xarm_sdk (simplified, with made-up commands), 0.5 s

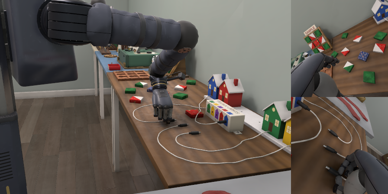R 461 -126 -4, 1 -3 -100, -40 -91 3, 0, tips 18 35 107, 19 54 108, 7 43 74, -10 40 66, -21 39 60. L 506 343 256, 0 0 -100, -100 0 0, 96, tips 15 12 123, 21 -106 124, 4 -106 125, -13 -107 122, -28 -104 102. Camera -150 -888 412, 53 79 -30, 83 -55 2
right.set_servo_cartesian([461.5, -126.1, -3.6, 178.5, -1.1, -23.8])
right.set_gripper_position(0)
right.move_thumb(17.7, 35.0, 106.7)
right.move_index(18.8, 53.8, 108.5)
right.move_middle(6.6, 43.4, 74.3)
right.move_ring(-9.8, 39.8, 66.3)
right.move_little(-21.4, 38.8, 59.6)
left.set_servo_cartesian([505.5, 343.0, 256.1, 180.0, 0.0, -90.0])
left.set_gripper_position(850)
left.move_thumb(15.1, 12.0, 123.1)
left.move_index(21.1, -105.7, 124.2)
left.move_middle(4.0, -106.2, 125.3)
left.move_ring(-12.5, -106.9, 121.5)
left.move_little(-28.1, -104.4, 102.2)

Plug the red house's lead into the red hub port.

right.set_servo_cartesian([464.0, -129.5, 9.3, 178.5, -1.1, -23.8])
right.move_thumb(20.5, 55.9, 92.5)
right.move_index(23.3, 33.8, 93.3)
right.move_middle(6.6, 43.5, 68.9)
right.move_ring(-9.8, 39.8, 61.3)
right.move_little(-20.4, 40.3, 54.8)
left.set_servo_cartesian([505.7, 343.0, 256.0, 180.0, 0.0, -89.9])
